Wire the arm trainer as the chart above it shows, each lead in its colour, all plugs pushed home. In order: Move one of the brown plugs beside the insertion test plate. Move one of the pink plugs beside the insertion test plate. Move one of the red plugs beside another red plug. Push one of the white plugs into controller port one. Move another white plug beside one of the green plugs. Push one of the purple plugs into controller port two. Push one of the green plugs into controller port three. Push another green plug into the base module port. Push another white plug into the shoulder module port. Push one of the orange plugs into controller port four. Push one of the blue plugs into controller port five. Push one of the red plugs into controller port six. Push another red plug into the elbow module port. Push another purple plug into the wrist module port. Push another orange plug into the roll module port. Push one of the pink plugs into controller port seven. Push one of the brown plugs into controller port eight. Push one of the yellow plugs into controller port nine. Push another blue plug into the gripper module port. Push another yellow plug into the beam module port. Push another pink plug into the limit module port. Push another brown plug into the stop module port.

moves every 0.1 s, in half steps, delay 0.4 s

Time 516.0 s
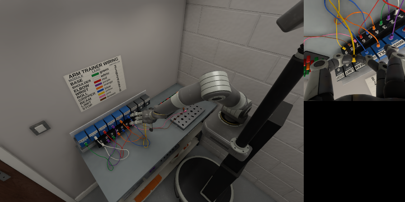C542 R477712429452579539412459476006t500483656i530594677m500512660r470594676e556580361

R478522559493468507500
R478524557493472507500
R481522550494480505500
R484518540496488502500
R492510523
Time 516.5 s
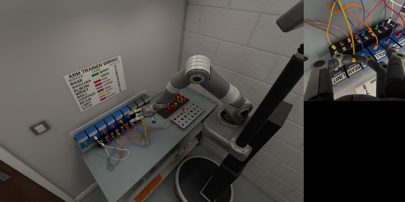C542 R471717442438576520427453451006t500483656i530594677m500512660r470594676e547579391

Rt500516490m500474483
Rt500513492i500497501m500478487r500497502
Rt500510495i500495502m500483491r500494503
Rt500508496i500509496m500486493r500508496
Ri500517491r500517491
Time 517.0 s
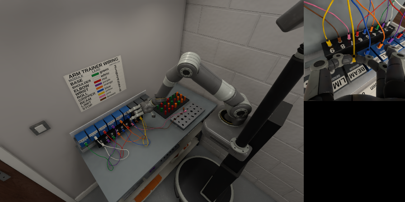C542 R466722454433574506437448442006t500483656i530594677m500512660r470594676e544585410

Ri500517491r500517491
Ri500517489r500517490
Ri500516488r500516488
Ri500516488r500515488
Rr500510491
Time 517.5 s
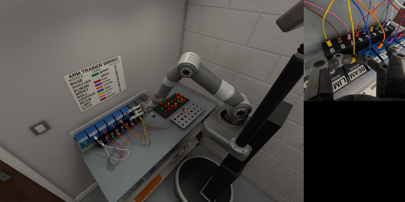C542 R466722454433574506437448442006t500483657i530601674m500512661r470600674e544585410

hold
hold
hold
R493506507
R487514513500498498500
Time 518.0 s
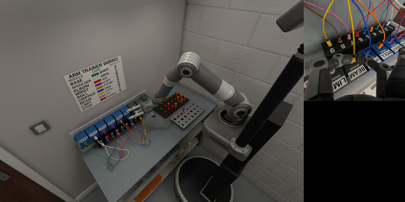C542 R466722454433574506437448442006t500483657i530624657m500512661r470624657e544585410

R484516518
R482512518
R486508516
R489502513
R489498511
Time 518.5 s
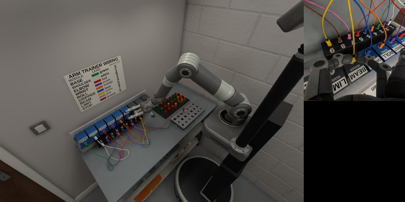C542 R465723455434575506437449442006t500483657i530626656m500512661r470626655e543587412

R489500511
R491502509
hold
hold
R493498507t500502500i500497503m500493497r500498502
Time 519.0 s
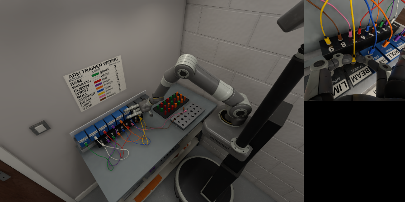C542 R462725459434575506437449441006t500483656i530626656m500512661r470626655e541590415

Rt500506498i500493506m500487493r500496504e498502496
Rt500511495i500493506m500479487r500494506
R495500507t500515492i500492506m500474482r500493506
Rt500517491i500492506m500473481r500492506
Rt500518490i500492506m500472480r500492506
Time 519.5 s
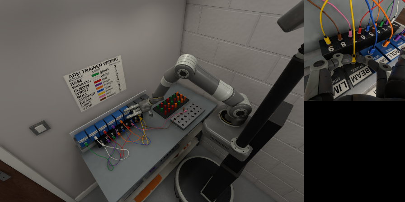C542 R461725459434575506437449442007t500482656i530625657m500512661r470625656e541590415

R493500507i500492505r500492506
R491500509i500492505r500492505
R489500511i500492505r500492505
R487500513i500492505r500492505
R485500514i500492505r500492505
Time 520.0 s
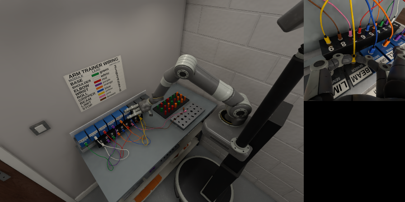C542 R461725459434575506437449442006t500483656i530612667m500512660r470615665e541590414

R484500516i500492504
R487502511
R485502514
hold
hold
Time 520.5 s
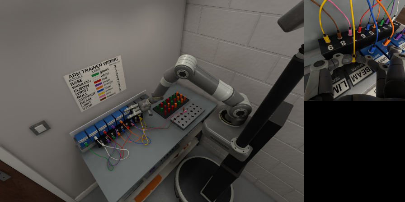C542 R460725460433574505438448441006t500483656i530600674m500512660r470612666e541591415

R491502507
R496500502
hold
R496502502i500499500r500492505
hold
hold
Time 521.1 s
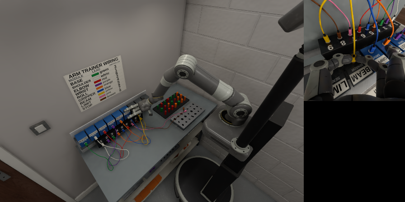C542 R460725460433574505438448441006t500482656i530596676m500512660r470612666e541591416

Rt500509496m500484491r500496503
Rt500500501m500499500r500500501
Rt500498500m500501500r500499500
R496502502t500497500m500502500r500501499
Rt500496500m500503500r500502499
Rt500492501i500509496m500510499r500503498
Rt500491500i500519490m500510499r500505496
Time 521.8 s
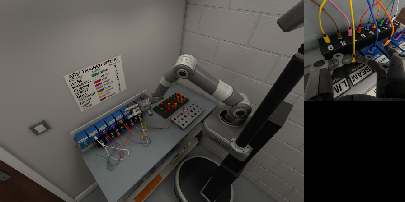C542 R461725460433574505438448441007t500482657i530595676m500512661r470613666e541590415

Rt500496501i500520488m500507500r500505496
Rt500500501i500516489m500502500r500506495
Ri500512491
Ri500508493r500505496
Ri500505496
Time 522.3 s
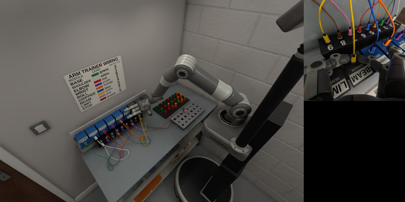C542 R460725460434575506437448441024t500474657i530604672m500521660r470615665e541591415

R506496497
R517492490r500505496
R529482485
R538470484
R551464484500504500500
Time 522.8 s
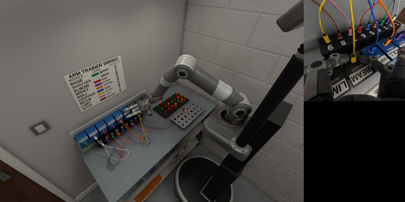C542 R460725460434575506437449442026t500474658i530623658m500524660r470620661e541591415

R561464483502510498500
R566478481503518494500e524462445
R564502475505528491500e508482423
R559518473507534491500
R558522476507534489500
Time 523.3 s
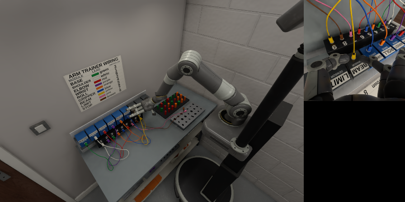C542 R469719457434574507437449442026t500474658i530624657m500524660r470625657e546583412

R556522482507534489500
R553522490507536489500
R550520497505536489500
R549520503505534487500
R549522511505534487500
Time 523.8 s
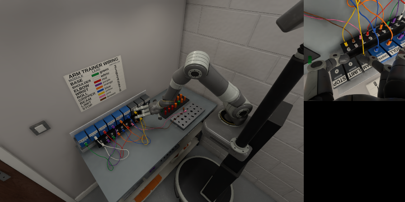C542 R486719451443578525421456458026t500474658i530624657m500524660r470625657e549578394

R546520519503534490500
R541518524503534488500
R540518530501534488500
R538520532501534488500
R536522534501536488500
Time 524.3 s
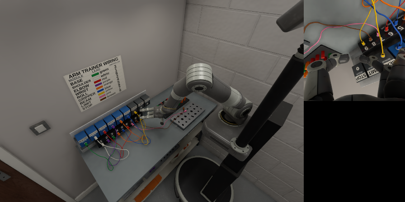C542 R501725451463582544407466485026t500474658i530624657m500524660r470625657e547583375

R536526530499534488500
R536532530497534488500
R533540529497534488500
R531546525497534490500
R526552519497532490500
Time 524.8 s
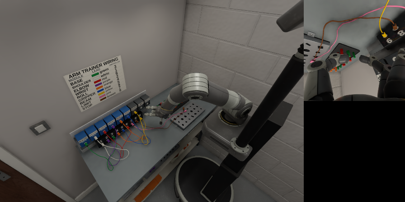C542 R513730459488584553404476517026t500474658i530624657m500524660r470625657e543591371

R524558513495530490500
R519552510495524492500
R515540506496518496500
R508524503498510498500
R504510500
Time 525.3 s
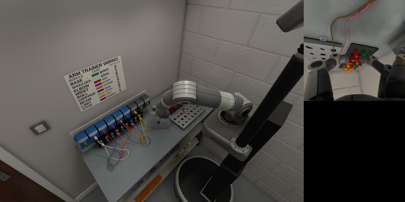C542 R522742466513586550413486547026t500474658i530624657m500524660r470625657e534603377

R500502498500500500500
hold
hold
R503512506
R507526509
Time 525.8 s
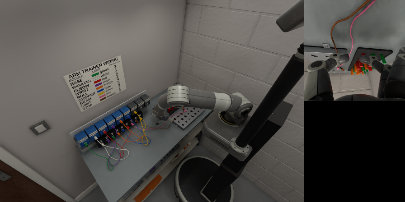C542 R526751468524586545420491560026t500474658i530624657m500524660r470625657e529612382

R509542511
R511550513
R507550509
R505544506
R504536502
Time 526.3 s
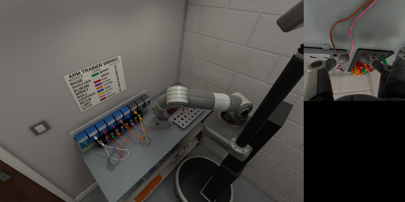C542 R526754468524586545420491560026t500474658i530624657m500524660r470625657e529614383

R502526500
R500514500
hold
R498510500
hold
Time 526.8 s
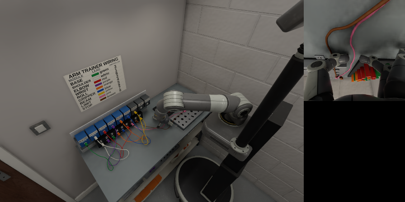C542 R528767470524586545420491560026t500474658i530624657m500524660r470625657e525625387

Rt500502502m500496500
Rm500495500
Rt500502502m500495500
Rt500502502m500495500
Rt500502502m500495500
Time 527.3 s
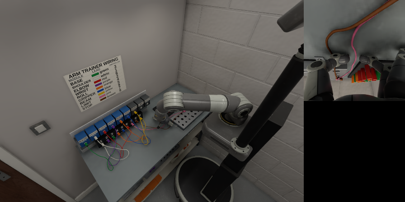C542 R529767470524586544420492560024t500476656i530625657m500523660r470625657e525625388

Rt500502502m500495500
Rt500502502m500495500
Rt500503502m500495500
Rt500503502m500495500
Rt500503502m500495500
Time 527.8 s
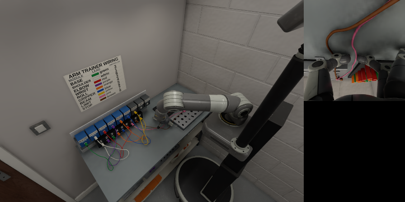C542 R529767470524586544420492560014t500479656i530625657m500516660r470625657e525625388

Rt500503502m500495500
Rt500503502m500495500
Rt500503502m500495500
Rt500503502
Rt500503502
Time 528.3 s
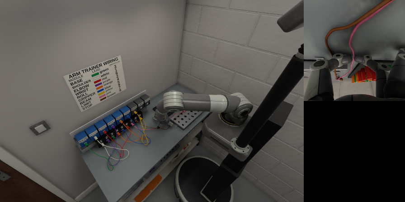C542 R529768470524586544420492560002t500483656i530625657m500508660r470625657e525625387

Rt500505498i500498501m500489493r500497503
Rt500512494i500495504m500479485r500493506
Rt500517490i500493506m500471477r500493506
Ri500492506r500492506
Rt500517490r500492506
Ri500492506r500492506
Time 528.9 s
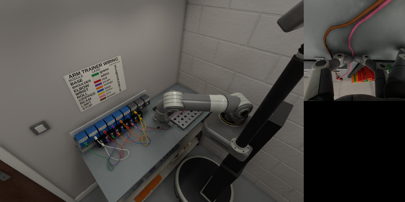C542 R528767470524586544420491560000t500486657i530623658m500505661r470624658e525625387

Ri500492506m500471477r500492505
Rr500492505
Rr500492505
Rt500518489i500492506r500492504
hold
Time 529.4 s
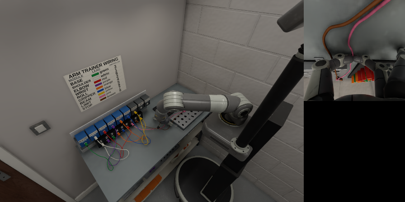C542 R528767470523586545420490560000t500486657i530620660m500504661r470611668e525625387

Rr500496502
Rr500495502
hold
hold
R500508500
R500496500
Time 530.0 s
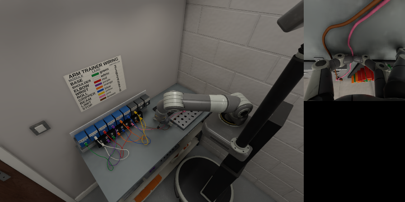C542 R528767470523586545420490560000t500486657i530619661m500504661r470599675e525625387

R500480498i500492506
R502466486500502498500i500492506
R501462470500504498500t500517489i500492505m500472478r500499501
R501468452500506498500t500514492i500492505m500477483r500496502
R499476440500508498500t500510494i500492505m500482487r500494502
R501478434500508500500t500511493i500492505m500480485r500498501
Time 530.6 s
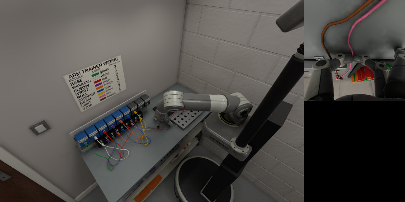C542 R528766470523586545420490560000t500486657i530614665m500504661r470595676e526623386

R501478432500508500500t500513492i500491504m500478483r500501499
R501478432500508498500t500515490i500494503m500475480r500503499
R501480432500508498500t500517489i500496502m500473478
R497482432500508500500t500518488i500497501m500471475r500502499
R493484432500510500500
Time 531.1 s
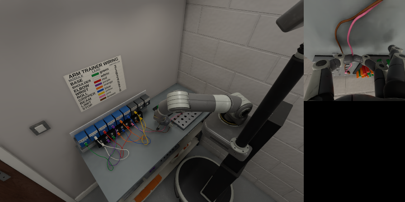C542 R528757457526586543424490564000t500486658i530602673m500505662r470590678e530615375

R485490435500514498500i500499500
R475496436500516498500
R467502439500518498500
R461506442498520500500
R458508444498522500500
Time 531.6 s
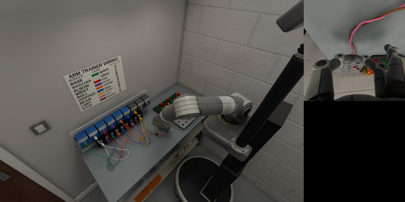C542 R527752437529586541429490570000t500487658i530594676m500505662r470594677e536611361

R456508445500522500500
R456510445500520500500
R456510445498520500500
R458510446498522500500
R458508448498520500500
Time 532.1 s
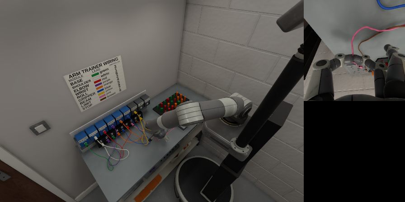C542 R518752421536586535443491581000t500487658i530594676m500505662r470594676e538615354

R465506456498516500500
R474504467500514500500
R486504483
hold
R500500502498500500500t500515490i500499501m500474480r500499501
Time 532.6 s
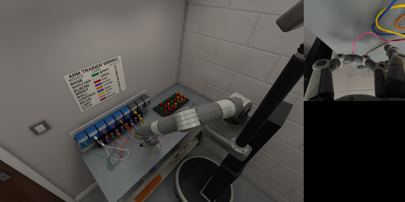C542 R506754405542586527460491591000t500487658i530594676m500505662r470594676e536623353

Rt500512493i500495502m500479485r500495502
Rt500509495m500484489
Ri500499500r500499500
R502500500i500502499r500502499
Ri500503499r500503499
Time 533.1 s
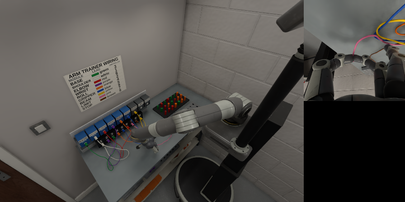C542 R503755401544586525466491593000t500487658i530594676m500505662r470594676e535625354

Rt500505496i500509496m500491492r500509496
Rt500496498i500521489m500506496r500517491
Rt500489500i500523487m500517498r500523487
Rt500488501i500520487m500518499r500518489
Ri500514489r500514490
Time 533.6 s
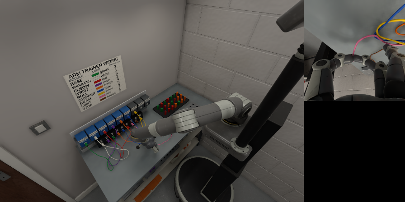C542 R503755401544586524466491594000t500486658i530592677m500505662r470592677e535625354

Rm500505500r500510492
hold
hold
hold
Rr500501499
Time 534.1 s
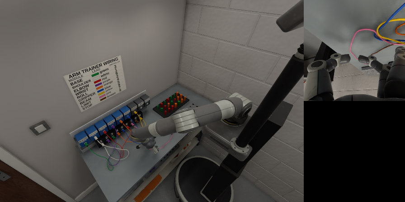C542 R503755401544586524466491594023t500476658i530620661m500522660r470617663e535625354

hold
R500498502t500501500
R507488507500496500500e507494489
R518476514500490500500e513476487
R533468525500480500500
R545464539500472500500
R552472549500468500500
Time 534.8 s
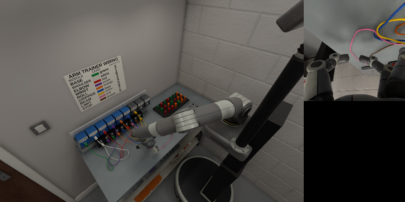C542 R503755401544586525465491593026t500474658i530624657m500523660r470625657e535625354

R552484551500466500500
R552494551502464500500
R552500551502464500500
R552504553502464500500
R552508553502464500500
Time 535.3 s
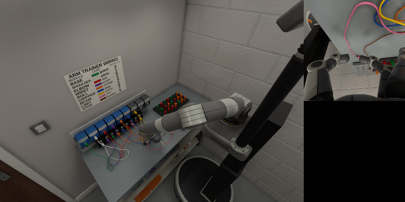C542 R513747411537587534445492583025t500475658i530624657m500523660r470625657e540614351

R554512552500466500500
R552514553500468500500
R543516546502476500500
R532514531502486500500
R516506516500494500500
